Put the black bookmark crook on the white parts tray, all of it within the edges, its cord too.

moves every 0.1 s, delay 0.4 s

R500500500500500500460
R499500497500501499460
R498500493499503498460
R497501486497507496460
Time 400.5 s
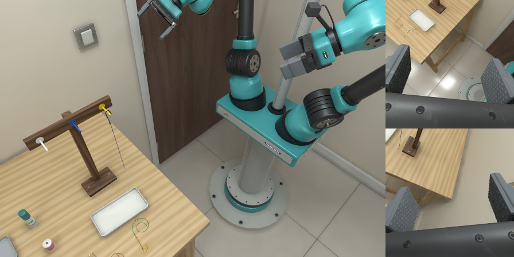C549 R462627482432546442429437533094 L556607402418556511523515596094

R495501478496510494462
R492502469495513493500
R490503462495515492500
R490503458494515492500
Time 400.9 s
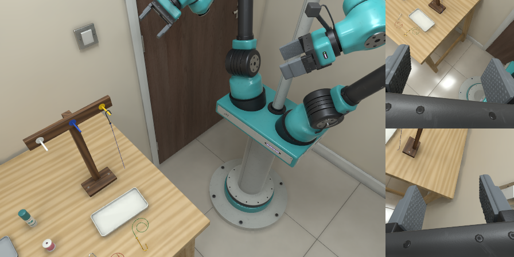C549 R461628479431547445429441538062 L556607402418556511522515596094

R490504457494515492500
R490505458493516492500
R490506458493516493500
R491507459493515494500
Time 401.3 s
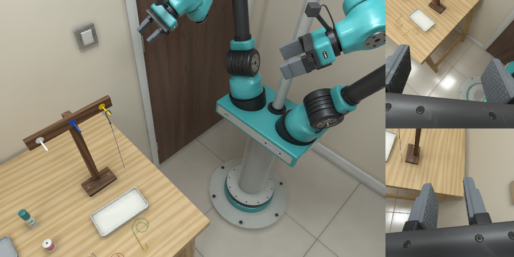C549 R457629463426552456433453557033 L556607402418556510522515596094

R490508457493516493500
R491509459493516494500
R491511459493516494500
R491512459492516494500
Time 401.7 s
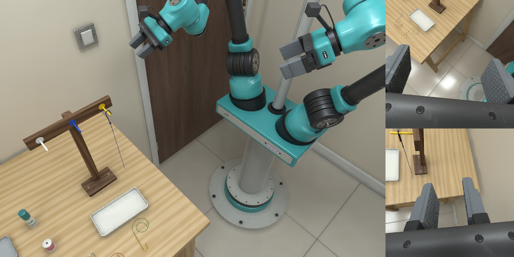C549 R452631444424556468444467576033 L556607402418556510522515596094

R490513459492516495500
R491514461492516495500
R492515463492517495500
R494514469493515496500
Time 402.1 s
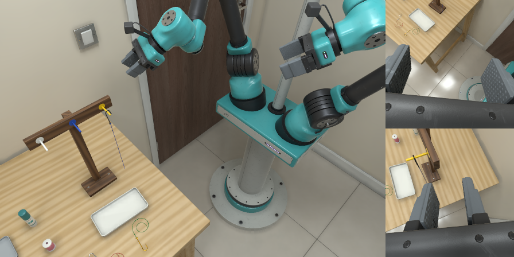C549 R448636426423561481462482591033 L556607402418556510522515596094

R495513475494513497500
R496509483496510498500
R498506488497506499500
R499503495498503499500
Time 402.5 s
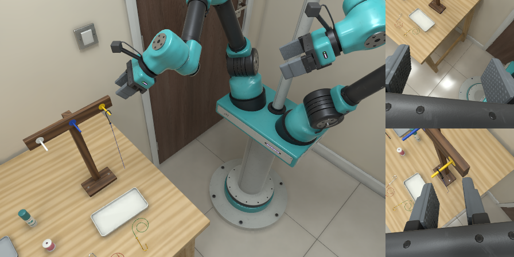C549 R444642411425565492485495599033 L556607402418556510522515596094

hold
hold
R500501500500500501486
R501507500
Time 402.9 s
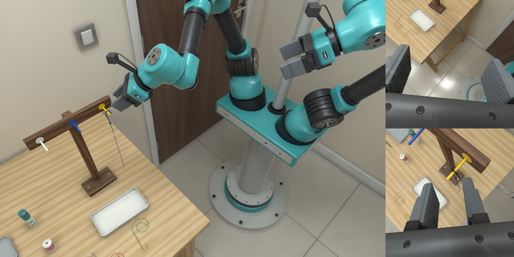C549 R443645405426567496495500600033 L556607402418556510522515596094

R502515501
R501525502500500499500
R500534503
R496537503
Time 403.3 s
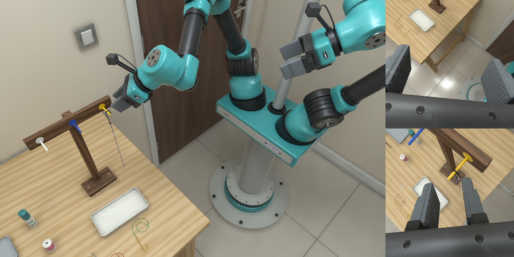C549 R443647405425567497496500600023 L556607402418556511523515596094

R492535502
R487527501
R484519500
R483510500500499499500
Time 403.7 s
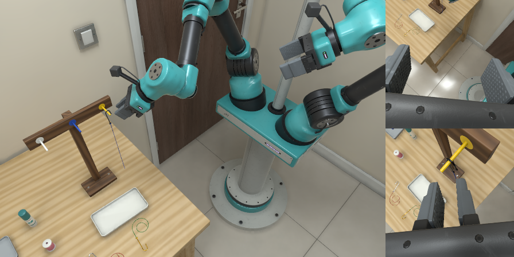C549 R443660406426567497496500600019 L556607402418556511523515596094

R485505499
R489502499
R493500499
R497499500
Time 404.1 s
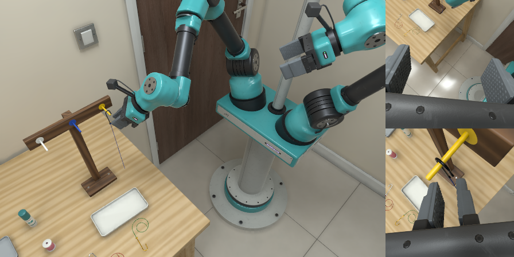C549 R436669406426568496495500600019 L556607402418556511523515596094

hold
hold
hold
R500500500500500500480
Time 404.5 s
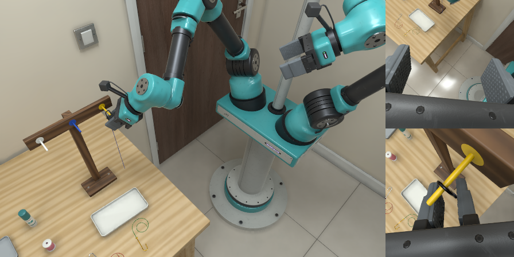C549 R433669406427568496495500600019 L556607402418556511523515596094

hold
hold
hold
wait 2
R501500499
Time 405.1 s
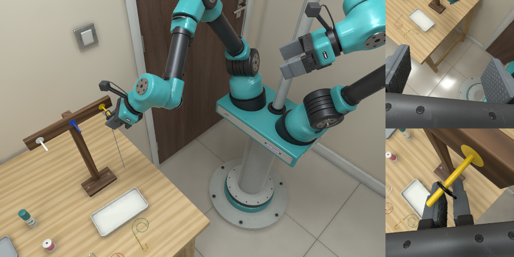C549 R433669406427568496495500600003 L556607402418556511523515596094

R502499498
R503498496
R505498494
R507497492498502500500
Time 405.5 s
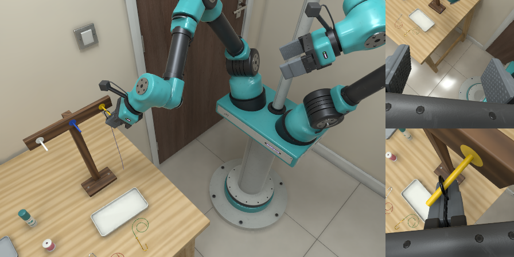C549 R433669406427568496495500600002 L556607402418556511523515596094

R509495490495504499500
R510495487491507499500
R510496483488509498500
R508498479486510498500
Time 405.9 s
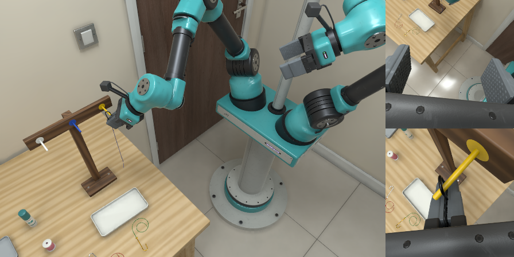C549 R435668404427568496495501600001 L556607402418556511523515596094

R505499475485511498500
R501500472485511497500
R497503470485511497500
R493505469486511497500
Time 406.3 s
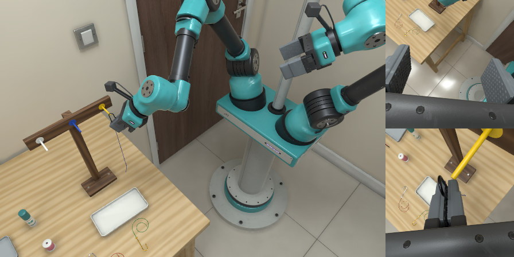C549 R439667399427569495505513599001 L556607402418556511523515596094

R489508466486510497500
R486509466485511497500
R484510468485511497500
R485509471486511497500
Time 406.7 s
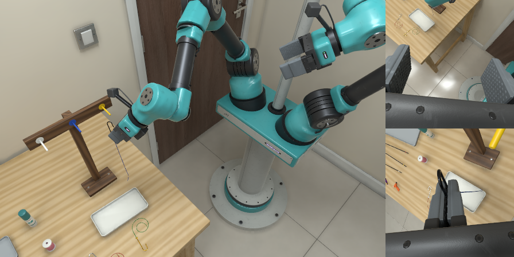C549 R439667385429570491524536590001 L556607402418556510522515596094

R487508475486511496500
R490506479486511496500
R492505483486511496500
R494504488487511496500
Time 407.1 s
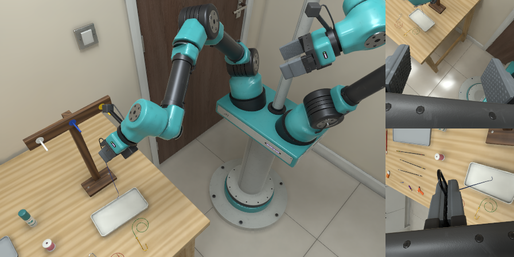C549 R433670373431571487538551577001 L556607402418556510522515596094

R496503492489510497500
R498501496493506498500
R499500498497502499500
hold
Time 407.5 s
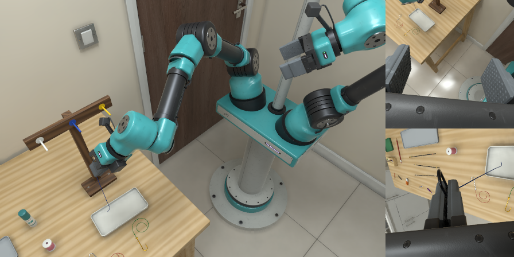C549 R428674363433572483555563554001 L556607402418556510522515596094

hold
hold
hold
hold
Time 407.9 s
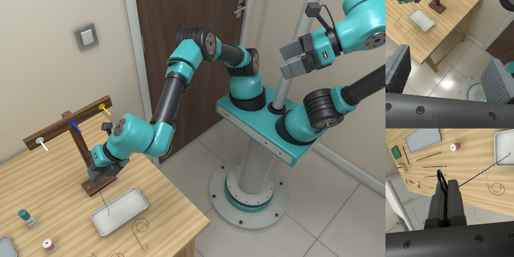C549 R427674361434573482561566544001 L556607402418556511523515596094

hold
hold
hold
hold
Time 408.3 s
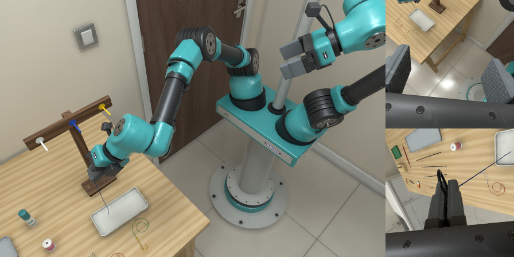C549 R427674361434573482560566544001 L556607402418556511523515596094

R500504500496504498500
R501508501492508497500
R501515501489510496500
R501521501487511495500
R501528501487511494500
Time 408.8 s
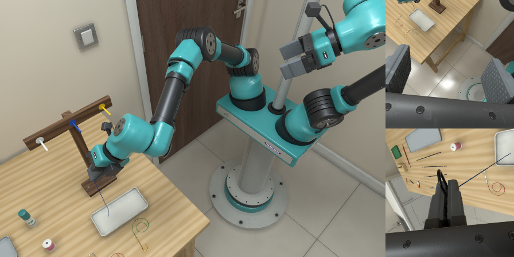C549 R427675361434573482562567541001 L556607402418556511523515596094

R501530502488511494500
R502531502488512495500
R503531502487512494500
R502531502487512494500
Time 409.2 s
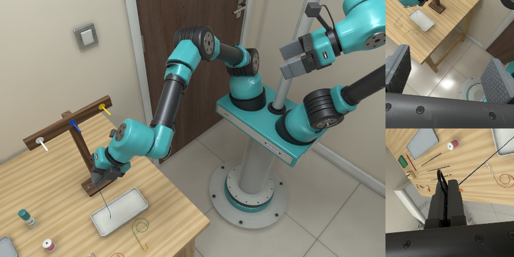C549 R427682361436574479571568521001 L556607402418556511523515596094

R502532503488512494500
R503531503488512494500
R503531503488512494500
R503532503488512493500
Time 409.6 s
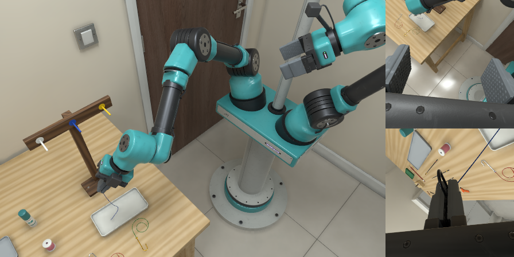C549 R428697362438575476578562491001 L556607402418556511523515596094

R504531503488512493500
R504531504489512493500
R503531504489512493500
R503530503489513493500
